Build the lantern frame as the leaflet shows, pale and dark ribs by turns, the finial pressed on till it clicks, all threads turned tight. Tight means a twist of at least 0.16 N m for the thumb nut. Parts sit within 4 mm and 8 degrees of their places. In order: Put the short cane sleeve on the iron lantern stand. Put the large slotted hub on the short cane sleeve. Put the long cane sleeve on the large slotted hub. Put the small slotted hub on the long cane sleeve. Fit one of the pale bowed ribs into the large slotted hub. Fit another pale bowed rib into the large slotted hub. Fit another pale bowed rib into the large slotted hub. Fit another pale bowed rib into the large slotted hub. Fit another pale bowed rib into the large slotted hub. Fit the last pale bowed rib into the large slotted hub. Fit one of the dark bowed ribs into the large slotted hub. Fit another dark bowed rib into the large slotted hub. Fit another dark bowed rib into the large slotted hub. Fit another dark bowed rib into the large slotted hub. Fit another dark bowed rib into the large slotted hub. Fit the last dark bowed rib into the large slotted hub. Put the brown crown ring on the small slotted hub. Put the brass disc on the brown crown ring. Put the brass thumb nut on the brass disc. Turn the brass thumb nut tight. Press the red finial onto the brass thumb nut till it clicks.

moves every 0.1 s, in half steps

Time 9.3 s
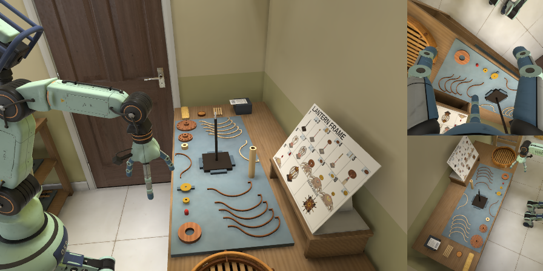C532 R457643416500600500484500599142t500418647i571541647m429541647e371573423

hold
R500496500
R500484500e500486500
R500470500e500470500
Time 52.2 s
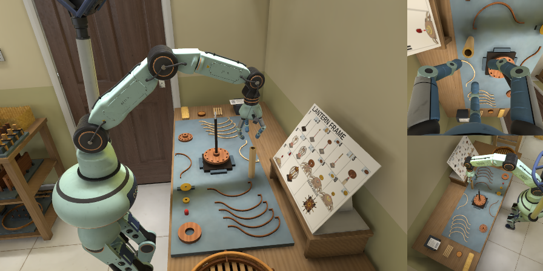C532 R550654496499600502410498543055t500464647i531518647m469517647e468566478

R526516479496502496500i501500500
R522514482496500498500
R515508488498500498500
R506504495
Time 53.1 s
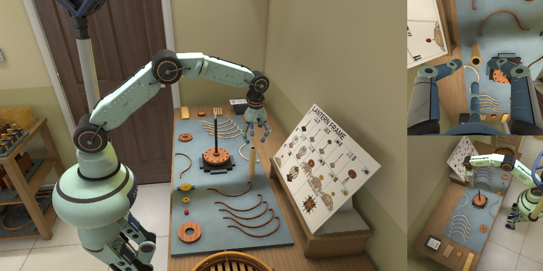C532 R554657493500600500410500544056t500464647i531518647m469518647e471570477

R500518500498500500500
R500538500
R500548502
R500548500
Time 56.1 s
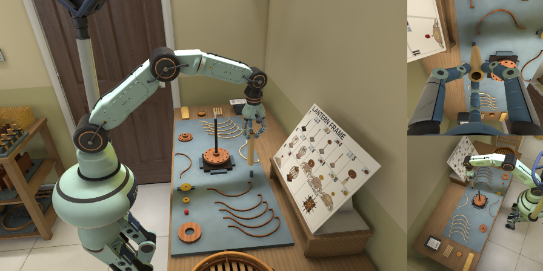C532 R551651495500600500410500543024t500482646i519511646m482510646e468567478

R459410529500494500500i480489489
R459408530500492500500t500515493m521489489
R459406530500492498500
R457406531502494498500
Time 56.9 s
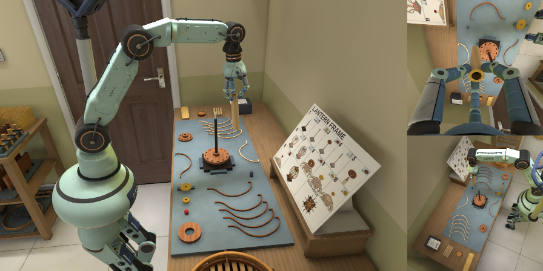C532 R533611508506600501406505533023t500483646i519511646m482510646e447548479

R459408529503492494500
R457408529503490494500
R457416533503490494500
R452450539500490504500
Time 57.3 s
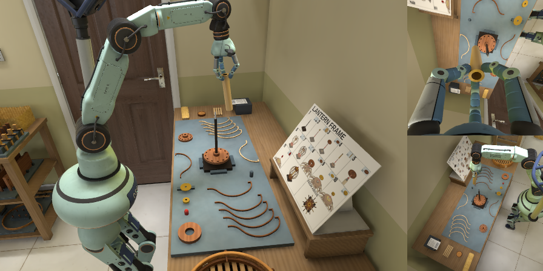C532 R524591515511599504404510527023t500483646i519511646m482510646e438543479

R446488542496488515500
R461516532494490517500
R480526518493494513500
R491522509497498508500
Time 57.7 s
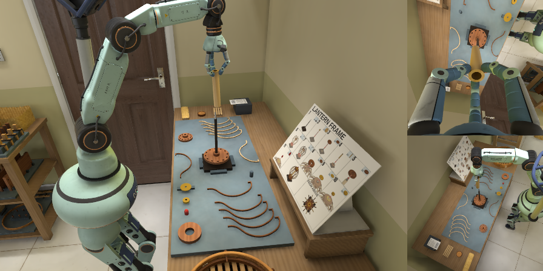C532 R515592521502600500402502520023t500483646i519511646m482510646e438543482

R496510502498500504500t500514493i479489488m521490488
R498502500
hold
hold
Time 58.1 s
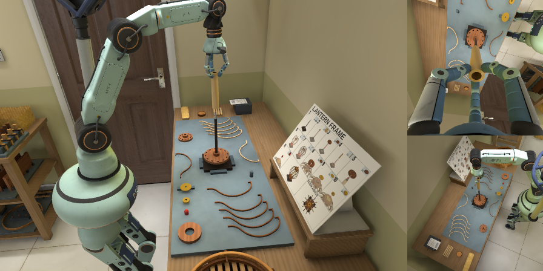C532 R515593522500600500402500520023t500483646i519511646m482511646e438544482

R500512498500500502500
R500526496
R500534496
R498536498
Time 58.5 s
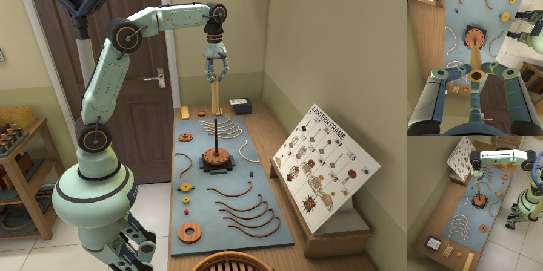C532 R515599521499600500402499520023t500483646i519511646m482511646e438543482

R498536498
R500536500
R500532500
R500528500500500502500
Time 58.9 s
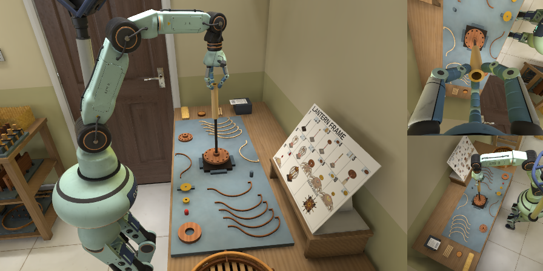C532 R514606521499600500402499520023t500483646i519511646m482511646e438543481

R500520500
R500516500
R500510500
hold
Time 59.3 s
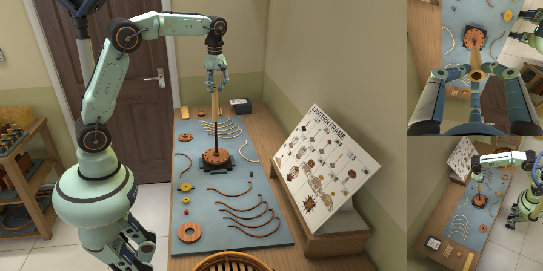C532 R514610521498600500402498520023t500483646i519511646m482511646e438543481

hold
hold
R500516500
R500536500i478490489m522490488
R500556500
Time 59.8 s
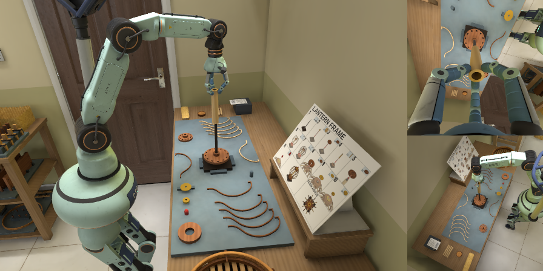C532 R514613521498600500402498520023t500483646i519511646m482511646e438543482

R500570500
R500578500
R500582500
R500582500
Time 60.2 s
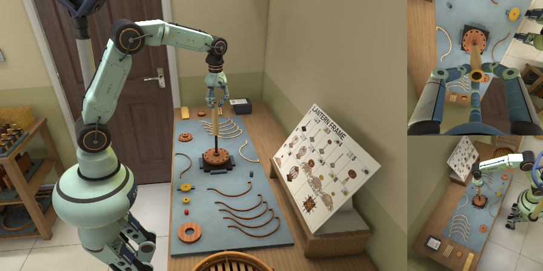C532 R514630521498600500402498520023t500483646i519511646m483511646e441545483

R500580500
R498576500
R498572500
R500556500
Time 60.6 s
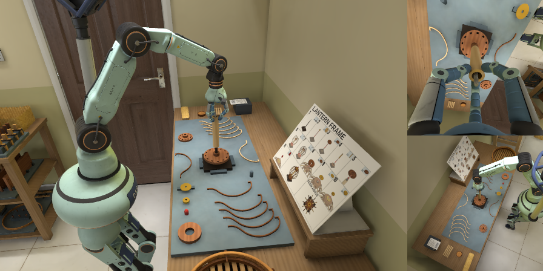C532 R514647521498600500402498520023t500483646i519511646m483511646e445548485

R500538500t500513494i478490488
R500526500
R500522500
R500516500
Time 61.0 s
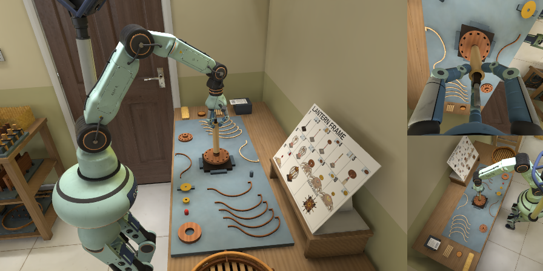C532 R514654521498600500402498520024t500483646i519511646m483511646e447550486

hold
hold
R500500500
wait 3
Rt500506498i488495495m512495495
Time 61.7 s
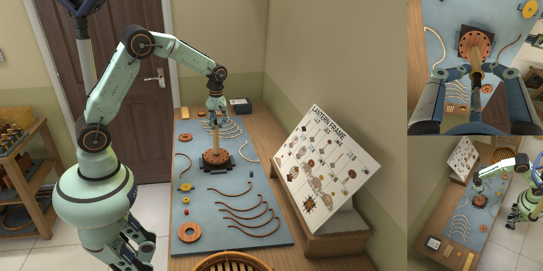C532 R514655521498600500402498520024t500483646i519511646m483511646e448550486

Rt500501500i499500500m501500500
Rt500498500i502501500m498501500
Rt500496500i503502500m497502500
Rt500490499i507504499m493504499
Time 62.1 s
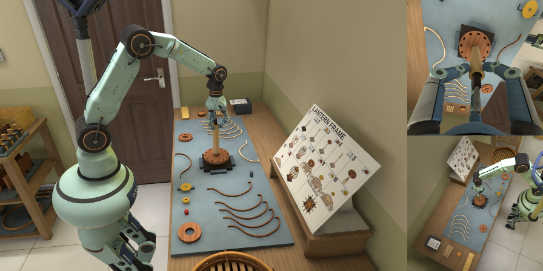C532 R514655521498600500402498520030t500479646i521513647m480512647e448550486

Rt500490500i507504500m493504500
Rt500493500i504502500m496502500
Ri501500500
Ri499499500
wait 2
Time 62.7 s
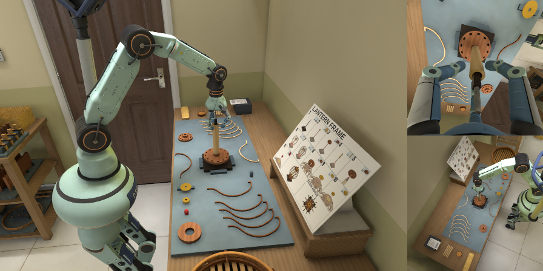C532 R514655521498600500402498520043t500471646i526515646m475515646e448550486

R500482500
R500462500
R498438500
R498424500t500498500i501501500m498500500
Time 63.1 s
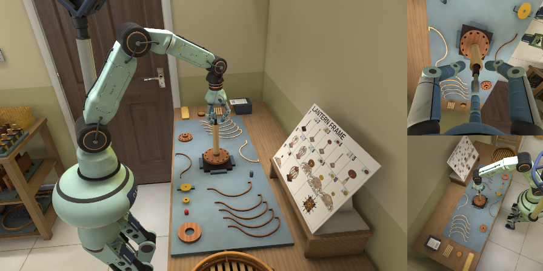C532 R514645521498600500402498520042t500471646i525515646m475515647e445548485

R498416502502498500500
R497416506502498498500t500494500i505503500m495502500
R486414520505498491500
R471418533508496485500t500497500m497502500
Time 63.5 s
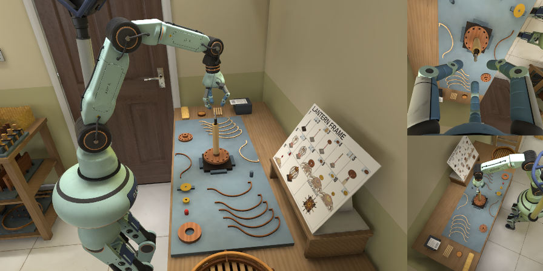C532 R512626524503600503402503518052t500465646i529517646m471517647e438543482

R459436551510494483500
R454464563508492485500
R454512563504492496500
R458554561500492504500
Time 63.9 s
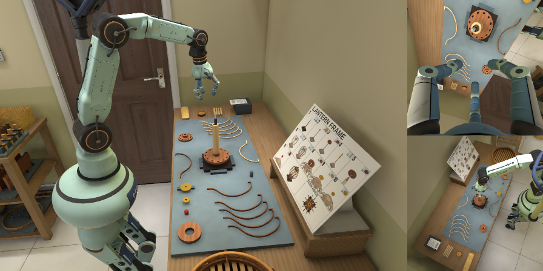C532 R502623537510599508401509513054t500465646i530518646m470517647e428539481

R462578560497492506500
R464578558497492506500
R462578556497492506500
R462578554497492506500
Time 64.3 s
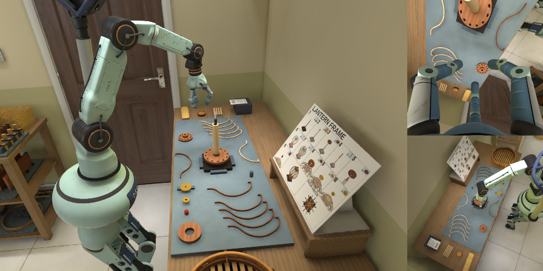C532 R494640550505600505400505507054t500465646i530518646m470517647e432543489

R462580556497492506500
R464580556497492506500
R464580556496494504500
R462578556496494502500
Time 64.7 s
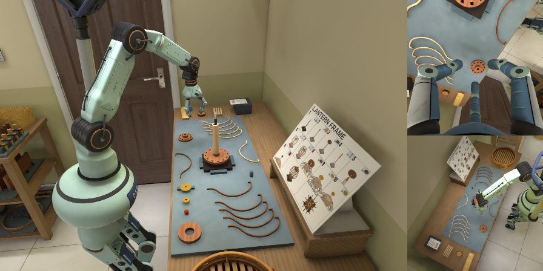C532 R486657562501600501400501501054t500465646i530518646m470517647e437549501

R462576556498494502500
R462578556498494502500
R462578556500494502500
R462578556500494502500
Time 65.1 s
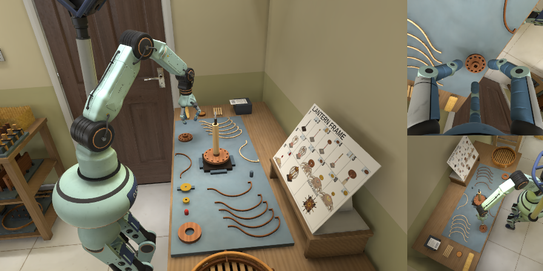C532 R477675574500600499400500497054t500465646i530518646m470517647e439558514

R463574552500494500500
R467568548502494500500
R474552537
R484534524502498500500
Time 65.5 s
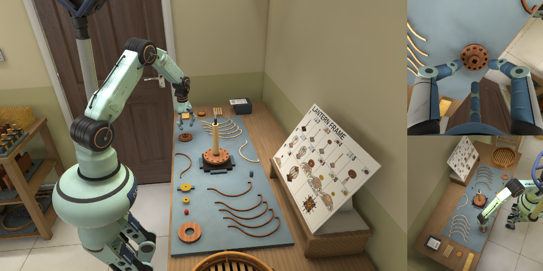C532 R470688583499600499400499493054t500465646i530518646m470517647e440568524

R491518513
R497508506
hold
hold
hold
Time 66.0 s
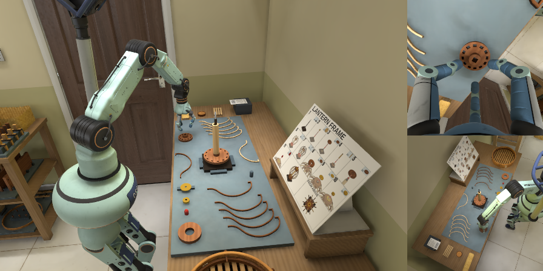C532 R470689585500600500400500493054t500465646i530518646m470517647e440570526

R500518500
R500536500
R502548500
R502550500
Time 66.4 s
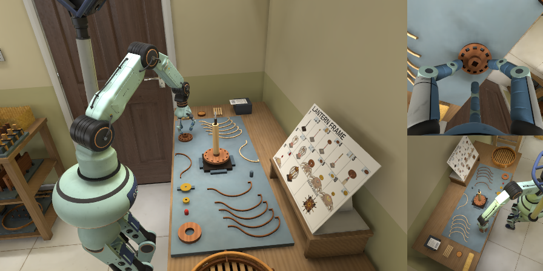C532 R470696584499600500400499493054t500465646i530518646m470517647e441573528

R500544500
R500536500
R500520500
hold
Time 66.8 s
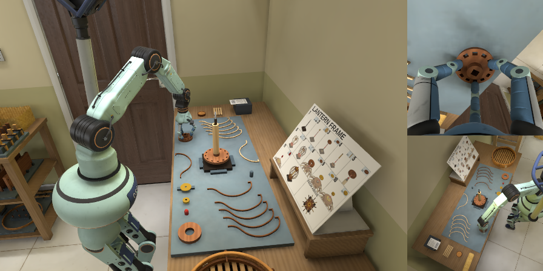C532 R470703584499600500400499493054t500465646i530518646m470517647e442578530

hold
Rt500505500i495497500m505497500
Rt500512500i490494500m510494500
Ri490494500m510494500
Rt500512500i490494500m511494500
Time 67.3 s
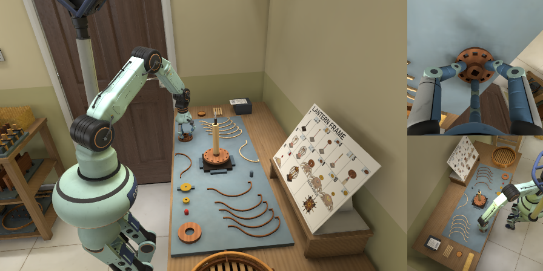C532 R470704584500600500400500493036t500475646i523514647m477513647e442578530

Rt500502499i497498499m503498499
Rt500507497i491495496m509495496
Rt500512494i484491491m516491491
Rt500516493i481489489m520489489
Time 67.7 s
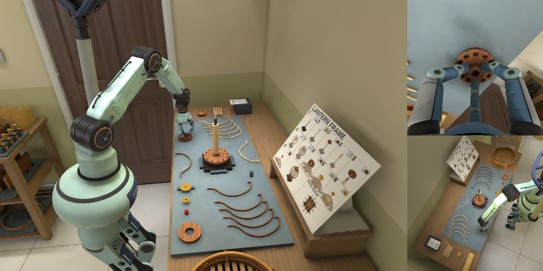C532 R470704584500600500400500493026t500479645i518511645m482510646e442578530

hold
Ri482489491
hold
hold
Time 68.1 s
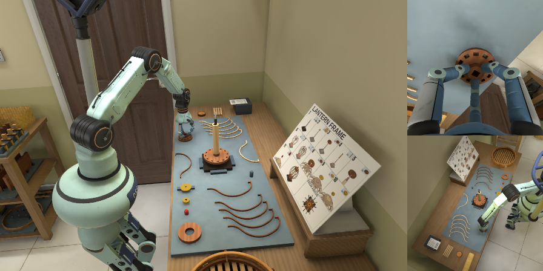C532 R470704584500600500400500493025t500480645i518511645m482510645e442578530

R500482500
R502460498
R507442489
R516430476
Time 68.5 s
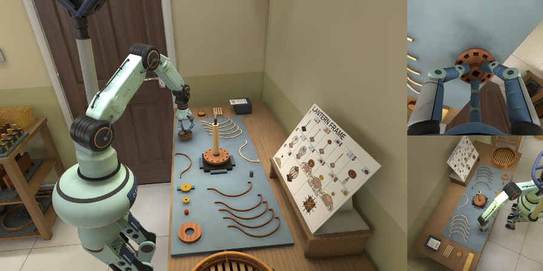C532 R470698584500600500400500493025t500480645i518510646m482510645e441573527

R526422461
R533418450498498500500
R536416446
R538418446
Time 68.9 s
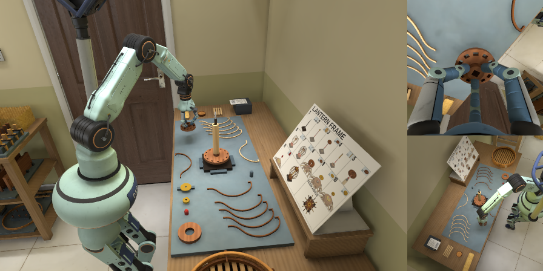C532 R477678574500600500400500492025t500480645i518510646m482510645e440561516

R538416444500498500500
R536416444
R536416444500500498500
R538416444502500496500
